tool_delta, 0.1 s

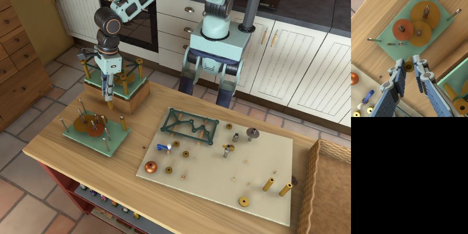R -251 655 647, -19 97 -13, -54 0 84, 16. Base. Camera 1703, 1 77 63, 100 -1 0

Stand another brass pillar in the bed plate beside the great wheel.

R532552504496501514484 B500500500
